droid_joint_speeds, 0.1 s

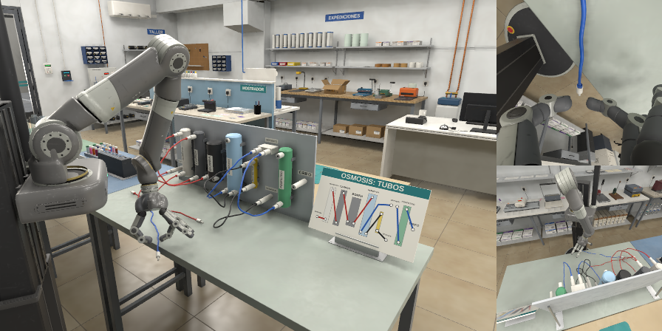R joints -6 52 30 141 -99 46 115, 293 93 40, -1 -33 -94, 99 -15 4, 23, tips 0 -24 158, 30 124 157, 0 22 160, -30 122 159. Torso joints 928. Base. Camera 224 -1013 670, 34 89 -31, 93 -36 -1

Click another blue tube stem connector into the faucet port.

[0.00, 0.00, 0.00, 0.00, 0.00, 0.00, 0.00, 0.85, 0.000, 0.000, 0.000, 0.000, 0.000, 0.000, 0.000, 0.000, 0.000, 0.000, 0.000, 0.000, 0.000, 0.000, 0.000, 0.00]
